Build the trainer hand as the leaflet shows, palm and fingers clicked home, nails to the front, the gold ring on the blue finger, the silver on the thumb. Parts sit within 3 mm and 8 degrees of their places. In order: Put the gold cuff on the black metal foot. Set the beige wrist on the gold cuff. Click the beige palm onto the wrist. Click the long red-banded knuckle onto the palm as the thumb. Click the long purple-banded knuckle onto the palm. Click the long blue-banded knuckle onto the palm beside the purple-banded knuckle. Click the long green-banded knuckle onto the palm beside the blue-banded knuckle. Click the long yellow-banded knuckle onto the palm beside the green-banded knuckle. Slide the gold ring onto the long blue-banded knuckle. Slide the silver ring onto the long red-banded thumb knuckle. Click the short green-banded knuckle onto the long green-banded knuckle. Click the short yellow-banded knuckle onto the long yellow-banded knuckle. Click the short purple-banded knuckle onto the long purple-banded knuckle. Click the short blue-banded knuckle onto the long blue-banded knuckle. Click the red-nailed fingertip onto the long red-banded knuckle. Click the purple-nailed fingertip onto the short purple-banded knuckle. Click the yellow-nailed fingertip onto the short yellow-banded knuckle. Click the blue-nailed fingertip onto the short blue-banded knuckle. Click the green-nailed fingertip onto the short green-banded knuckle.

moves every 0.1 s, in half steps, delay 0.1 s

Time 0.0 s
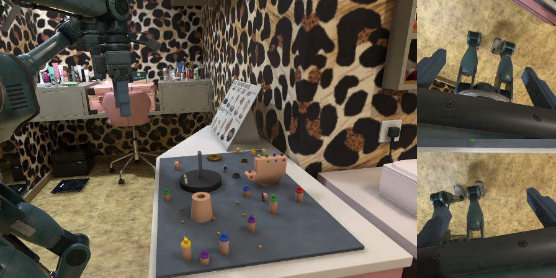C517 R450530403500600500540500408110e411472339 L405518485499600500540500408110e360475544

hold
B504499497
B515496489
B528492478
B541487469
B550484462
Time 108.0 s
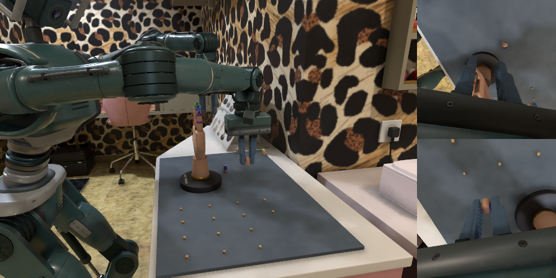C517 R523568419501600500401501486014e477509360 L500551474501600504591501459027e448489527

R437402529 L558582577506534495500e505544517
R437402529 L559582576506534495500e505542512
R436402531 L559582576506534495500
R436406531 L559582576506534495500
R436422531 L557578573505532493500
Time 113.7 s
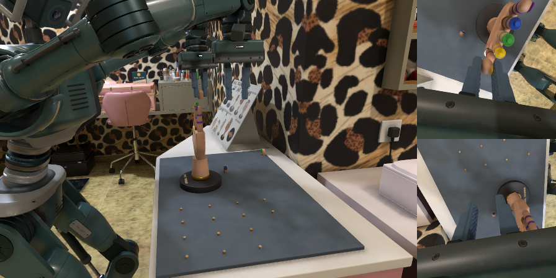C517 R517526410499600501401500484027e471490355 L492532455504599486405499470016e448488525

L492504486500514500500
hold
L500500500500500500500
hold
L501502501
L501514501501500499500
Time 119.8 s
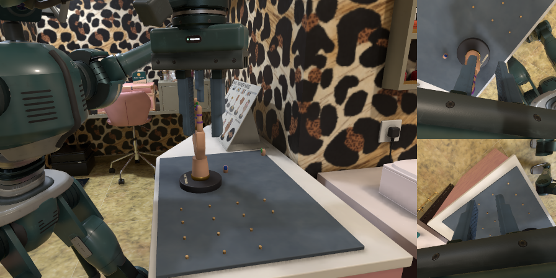C517 R498526334500600501404500527027e433490303 L500530416498600503415500447029e479485486

L521510587508436509500e478502553
L519516586508438509500
L519538580507442510500
L518562573505446512500
L517580571504448510500
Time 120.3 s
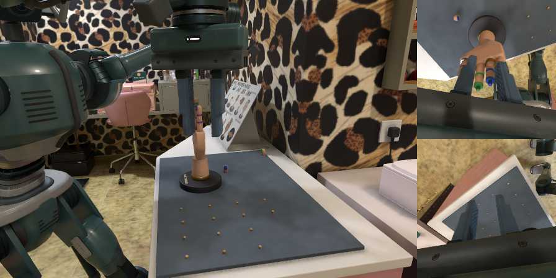C517 R498526334500600501404500527027e433490303 L505535440486599507459500409029e474489501

L517590571502448509500
L517594571501448510500
L517594566501450510500e481540539
L512596546501464507500e489532524
L507596526500480503500e498530510
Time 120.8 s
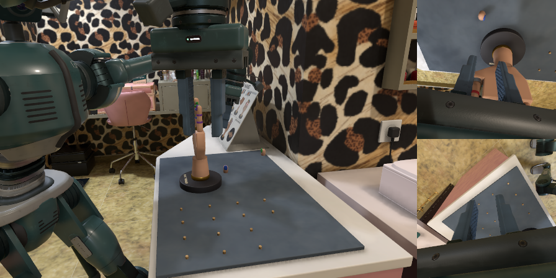C517 R498526334500600501404500527027e433490303 L509559459475597499507501400029e470501513

L502598511500492500500
L500596503
L500574500
L500548500
L500522500
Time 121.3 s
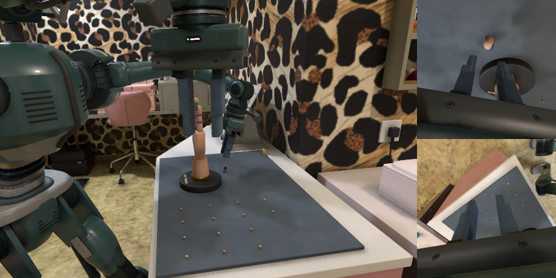C517 R498526334500600501404500527027e433490303 L510584463473596497516501401029e471510514

hold
hold
hold
hold
L501524499500502500500
L501546499
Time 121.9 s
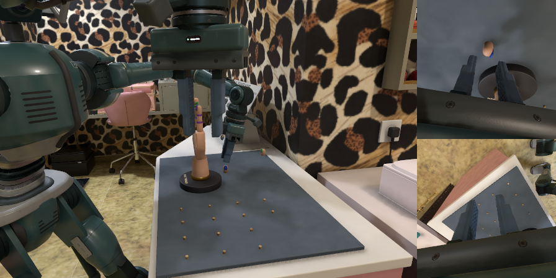C517 R498526334500600501404500527027e433490303 L510587463474596497516501401029e472511514

L500548500500504500500
L500536500500502500471e507506490
L500518500
hold
L500500500
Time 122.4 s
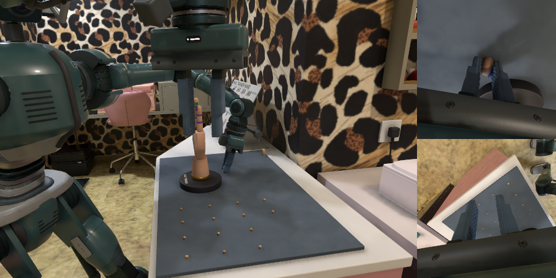C517 R498526334500600501404500527027e433490303 L510597462473596497514501401016e474514511

L500496500
L500476500
L500450500
L500420500
L500396500
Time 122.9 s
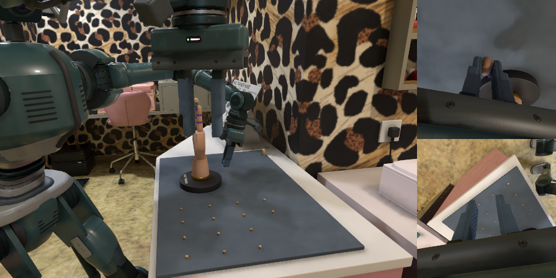C517 R498526334500600501404500527027e433490303 L510589463474596497514501401015e473512512

L499382499500502500500e485460511
L496378496501508501500e492454500
L486382485500528503500e498456491
R500500500 L474388472500548503500e504460483
L467390465500560500500e508456473
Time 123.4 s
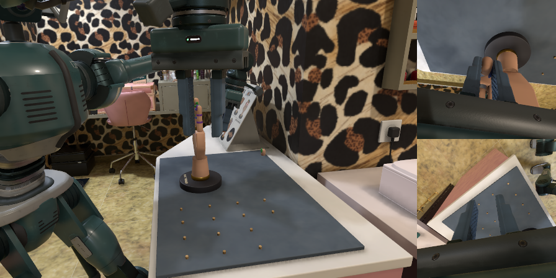C517 R498526334500600501404500527027e433490303 L509557460473596501500501400015e470501514

L466390463500566500500e510452466
L466394463501566501500e506446465
L467406465501564501500e497432462
L469436463500564500500e489426461
L468466462500564500500e490442466
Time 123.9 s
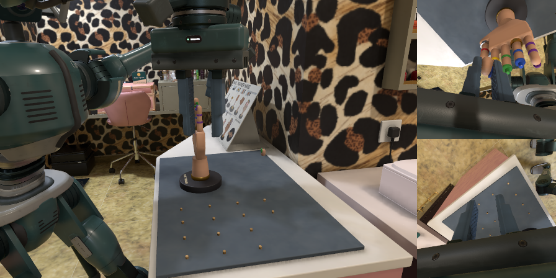C517 R498526334500600501404500527027e433490303 L500530451479596516443501418015e471487506

L468490462500566500500e498470472
L470504462499564501500e501480475
L476512468499552501500e499480479
L481518477500538500500e501488486
L491514490500522500500e502496493
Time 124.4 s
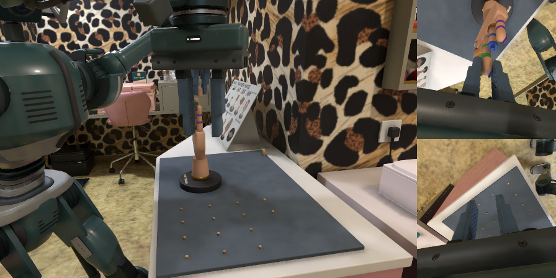C517 R498526334500600501404500527027e433490303 L492529441489596525408500461015e469477498

L497506497
hold
hold
L500512500500498494500
L501524501500498492500
L501524501500500494500
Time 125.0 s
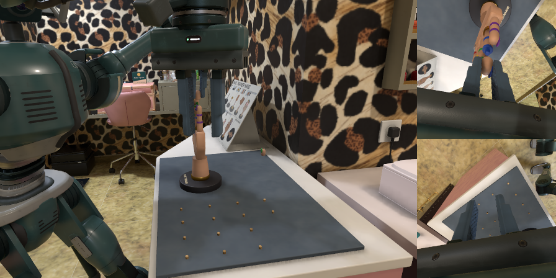C517 R498526334500600501404500527027e433490303 L491531440492596525406501466015e469476497

L500520500
L500516500
L500514500
L500520500500500500500
L500526500
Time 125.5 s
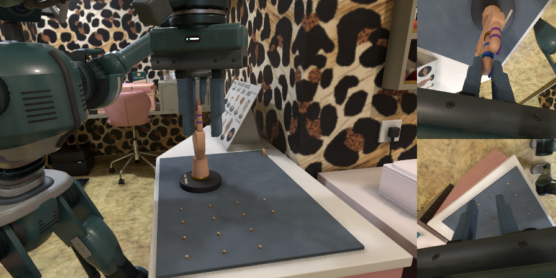C517 R498526334500600501404500527027e433490303 L491535440495597526406504466015e470478498

hold
L500516500
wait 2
L500508500
L500502500500500503510
L501500499499500501509
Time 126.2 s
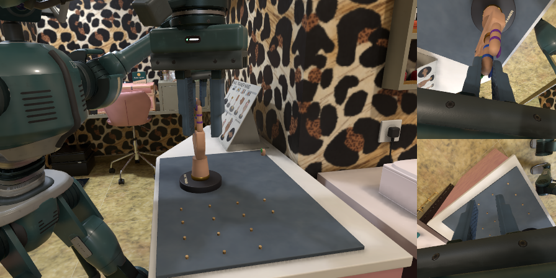C517 R498526334500600501404500527027e433490303 L491537440495596526406504466015e471478498

hold
L500498500500500500500
L499494501
L499476499498500504500
L500454500497500508500
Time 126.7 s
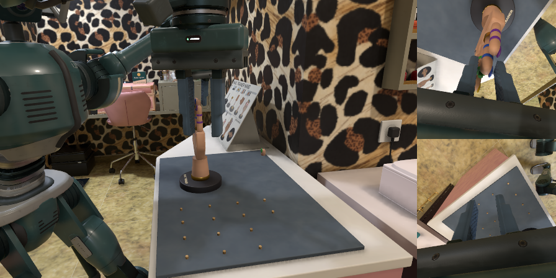C517 R498526334500600501404500527027e433490303 L491536440494596526406503466024e471478498

L507442507e487482501
L518446519499500501500e484484506
L539466543499500499500e488502522
L560490565497502500505e493520534
L573520579496502498500e496532539
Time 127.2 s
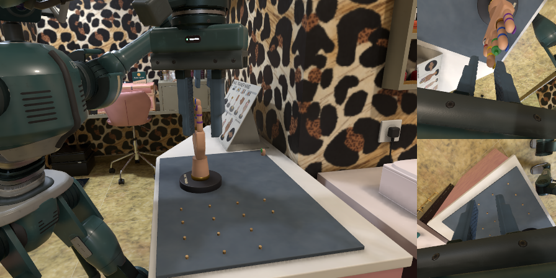C517 R498526334500600501404500527027e433490303 L497524447492597523406500467024e468476500

L579544582e498540540
L580558584497502497500e500542535
L580562584496502498500e500540530
L580562584496502498500e502538523
L580562584497502497500e505536514
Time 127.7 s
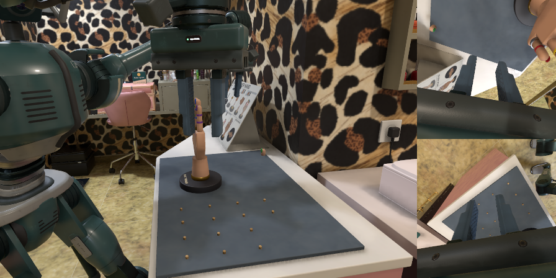C517 R498526334500600501404500527027e433490303 L518536469492598519405499468029e467486509

L579562582497502497500e508532506
L579562582496502496500
L580562584496502496500
L579562582
L571560574497502497500
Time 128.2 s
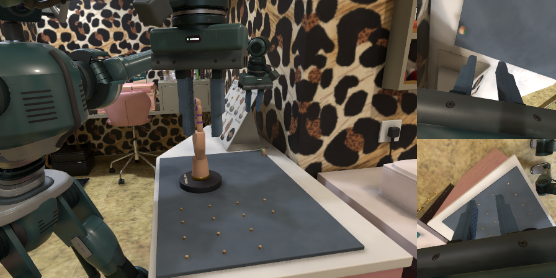C517 R498526334500600501404500527027e433490303 L539553492493599516405498469029e471496510

L560558559
L537568537
L518578513500500497500e513532488
L507570502e509524495
L503550500
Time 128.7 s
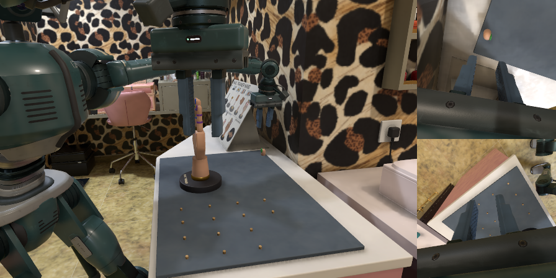C517 R498526334500600501404500527027e433490303 L549572503494599514405498470029e478506503

L500526500
hold
hold
hold
L501528499
L501556499
